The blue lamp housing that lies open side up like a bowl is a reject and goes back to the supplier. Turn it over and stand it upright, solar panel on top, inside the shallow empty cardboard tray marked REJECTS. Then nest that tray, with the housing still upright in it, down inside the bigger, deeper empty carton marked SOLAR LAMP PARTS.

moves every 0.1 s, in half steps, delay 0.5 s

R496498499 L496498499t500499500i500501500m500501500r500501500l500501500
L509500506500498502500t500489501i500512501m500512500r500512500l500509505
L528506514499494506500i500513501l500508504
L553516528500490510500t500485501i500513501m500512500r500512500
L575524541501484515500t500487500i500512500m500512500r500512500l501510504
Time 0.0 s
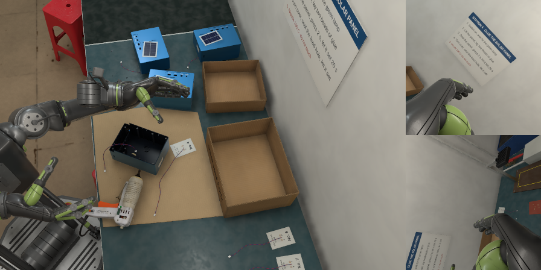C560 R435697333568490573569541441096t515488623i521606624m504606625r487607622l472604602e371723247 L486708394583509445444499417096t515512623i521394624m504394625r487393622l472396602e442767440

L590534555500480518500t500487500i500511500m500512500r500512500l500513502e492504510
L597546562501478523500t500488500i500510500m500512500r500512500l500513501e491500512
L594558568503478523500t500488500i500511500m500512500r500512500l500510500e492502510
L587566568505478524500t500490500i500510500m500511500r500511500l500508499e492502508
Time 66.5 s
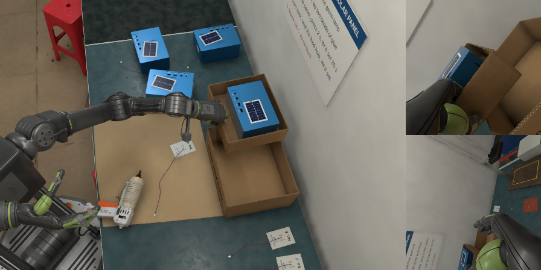C560 R434712333568490573569541441096t515488623i521606624m504606626r487607622l472603603e378748251 L524790428523594525403525495000t516460624i521447625m505448625r487450622l472449609e433793444

L505498448
L502498464
L500498480
Li498517492
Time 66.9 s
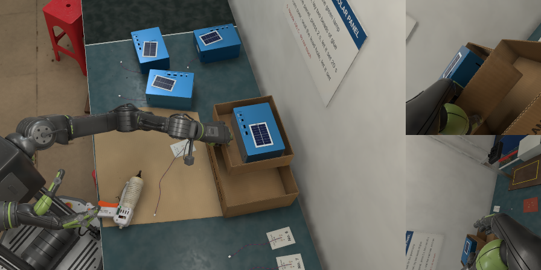C560 R434712333568490573569541441096t515488623i521606624m504606626r487607622l472603603e378748251 L527791408523594524403524497000t517461624i523447625m505448625r488450622l473449609e441794432

hold
hold
hold
hold
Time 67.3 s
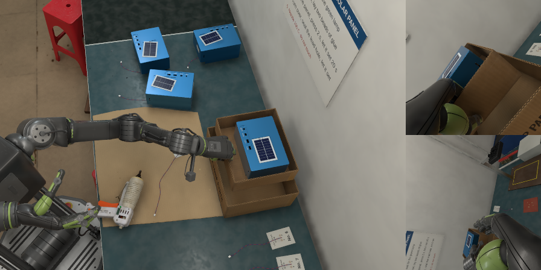C560 R434712333568490573569541441096t515488623i521606624m504606626r487607622l472603603e378748251 L529792396524594523403525499000t516460624i522446625m505448625r488450622l473449609e445795424

L496494501
hold
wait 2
L496494499502500498500t498471486l502501499
hold
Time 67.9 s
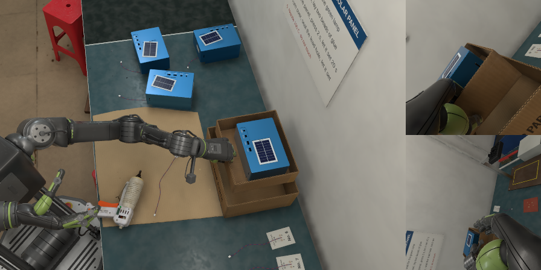C560 R434712333568490573569541441096t515488623i521606624m504606626r487607622l472603603e378748251 L529792395524594523403525499000t516461624i522447625m505448625r488450622l473449609e445795424

hold
hold
Lm500504498l501500500
hold
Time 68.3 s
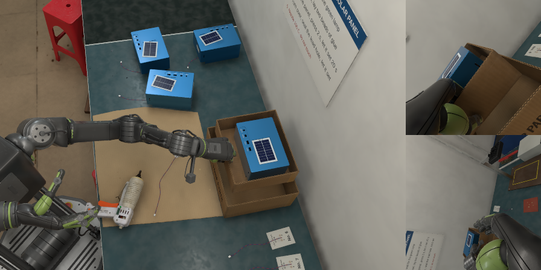C560 R434712333568490573569541441096t515488623i521606624m504606626r487607622l472603603e378748251 L529792395524594523403525499000t516461624i522447625m505448625r488450622l473449609e445795424

hold
hold
hold
hold
hold
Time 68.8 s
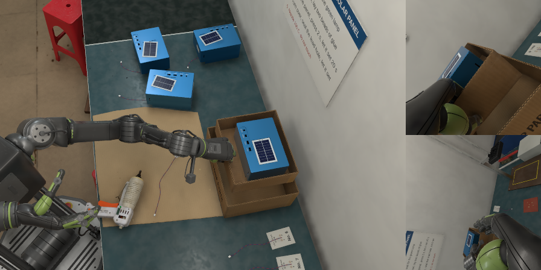C560 R434712333568490573569541441096t515488623i521606624m504606626r487607622l472603603e378748251 L529792395524594523403524499000t516461624i522447625m505448625r488450622l473449609e445795424

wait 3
Li498516493l500501499
hold
hold
Lt498471486i500517492r501507496
hold
hold
L498512500i501517492l500500501
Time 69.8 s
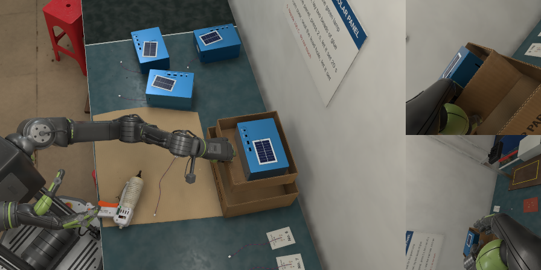C560 R434712333568490573569541441096t515488623i521606624m504606626r487607622l472603603e378748251 L529792395524594523403525499000t516461624i521447625m505448625r488450622l473448609e445795424

L500532502
L502544502
L503542503500502498500i502518492r501506497l501502499
L504538501500502502500
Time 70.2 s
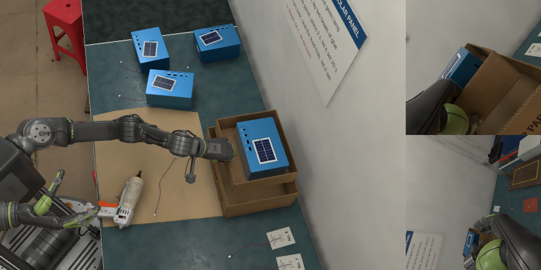C560 R434712333568490573569541441096t515488623i521606624m504606626r487607622l472603603e378748251 L529792395524594523403525499000t515460624i519447625m504448625r488450621l473448608e445795424

L506534501498500508500
L504524499497500514500i498515493l500501500
L504514501496500520500
L502506500496500520500
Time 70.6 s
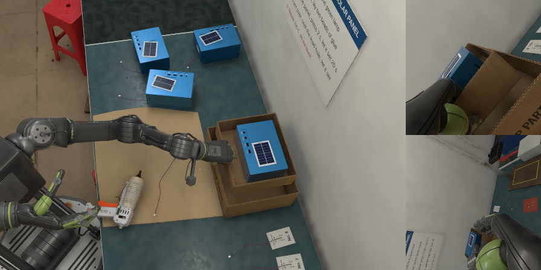C560 R434712333568490573569541441096t515488623i521606624m504606626r487607622l472603603e378748251 L530799395524594523403525499000t514461624i517447625m504448625r488450621l472448610e443798425

L500502500496500520500t500471486i501518492r501507496l500502499
L498502498496500520500
L498502500496500520500
L500502500496500518500t499470485i496513494r501506497
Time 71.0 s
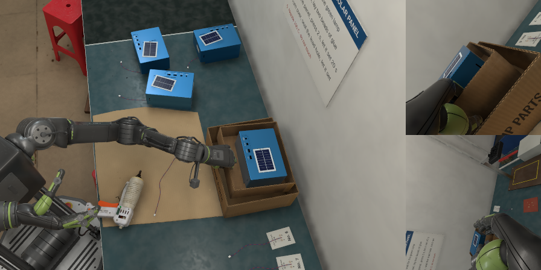C560 R434712333568490573569541441096t515488623i521606624m504606626r487607622l472603603e378748251 L531807396517596522401517500000t515461624i521447625m504448625r488450622l473448609e443799424

L500504500496500518500
L502508500496500520500
L502512500495500521500i498516493l501502500
L500520500497500524500t500472486i499518492l502501500
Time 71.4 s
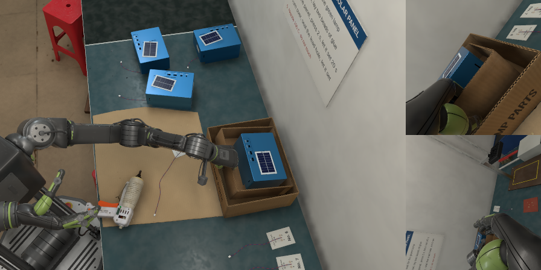C560 R434712333568490573569541441096t515488623i521606624m504606626r487607622l472603603e378748251 L531810396500598518400500499000t515461624i524447625m504448625r488450621l472448609e446795419

L500528500497500524500
L500534500496500520500
L500538500497500512500t499471486i497516493r501504498l500501500
L500538498
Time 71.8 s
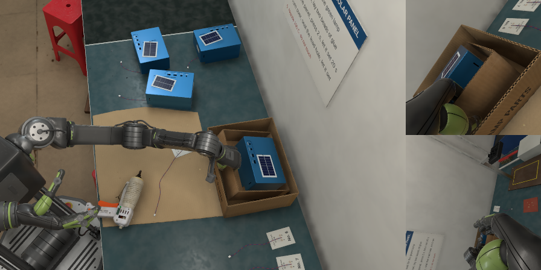C560 R434712333568490573569541441096t515488623i521606624m504606626r487607622l472603603e378748251 L531812396484598514401484499000t515460624i520446626m504448625r487450621l472449609e450790414

L500536498
L500532500501500496500i498517492r500502499
L500528502502500492500
L500526502502502492500
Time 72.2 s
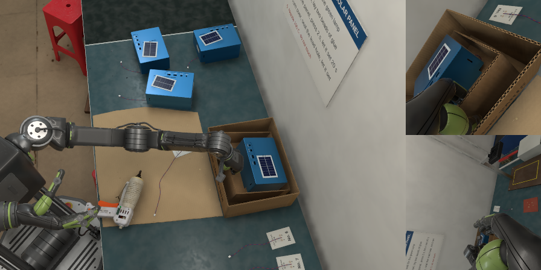C560 R434712333568490573569541441096t515488623i521606624m504606626r487607622l472603603e378748251 L531818396467594511406467500000t516461624i524446626m505449625r488453620l473450609e454785409

L500520502501502494500t503469485i502518491
hold
L498500500
Lt499469485i497515493m500503499r500501500
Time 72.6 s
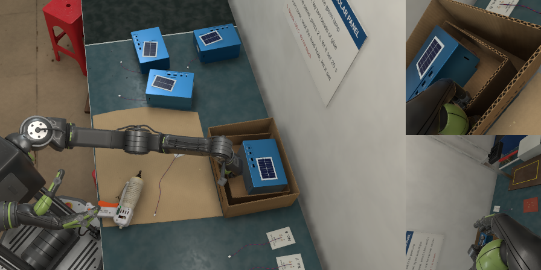C560 R434712333568490573569541441096t515488623i521606624m504606626r487607622l472603603e378748251 L532826396466594511406466500000t515461624i519446625m504449625r488453620l473451609e453787408

hold
Lt499472487i495514494m500502499
Lt498487496i498506498m500501500
L498496500t500501500i501500500m500500499r500500499
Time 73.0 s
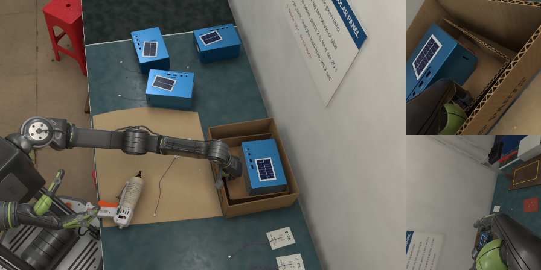C560 R434712333568490573569541441096t515488623i521606624m504606626r487607622l472603603e378748251 L532831396471595512404471500000t516462624i523446625m505449624r488453620l473451609e451791409

Lt501503500i502498500m500498500r500497500l500497500
Lt500505500i502496500m500496500r500497499l499495500
Lt499510499i501490499m500488500r500488501l499483501
Lt498510500i499489500m500488501r500484502l499486500
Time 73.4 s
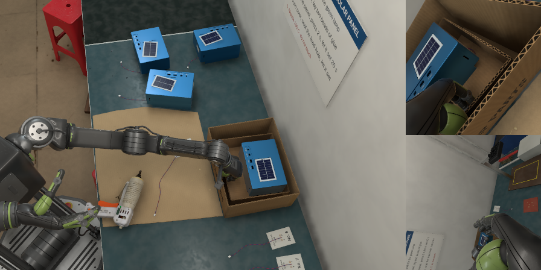C560 R434712333568490573569541441096t515488623i521606624m504606626r487607622l472603603e378748251 L533831396471595512404471500000t517461624i524446625m504449625r488453620l473451609e451791409

Lt497510499i498493500l500490500
L496494499i497498501r500492501l500495500
L496482499t498505499i497501500
L496462499t498504500
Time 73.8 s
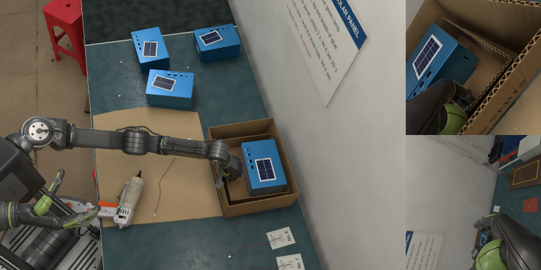C560 R434712333568490573569541441096t515488623i521606624m504606626r487607622l472603603e378748251 L533831396471595512404470500004t518465625i525444625m504447625r488451619l473448609e451791409

L496442499r500499500
L496430499t500502501
L496424501
L496424499t501500501
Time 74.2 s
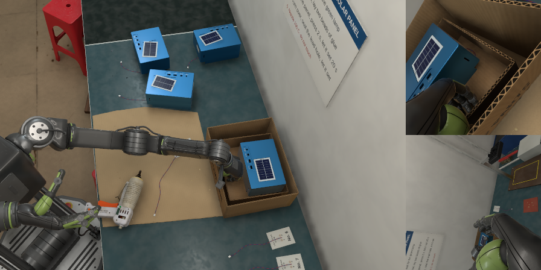C560 R434712333568490573569541441096t515488623i521606624m504606626r487607622l472603603e378748251 L533831396470595512405470500024t515473624i523434625m504435625r487436621l472434609e452790409

L496426499500498500500t501500501
L498426500t501499501
L498436500t501497500
L498452500
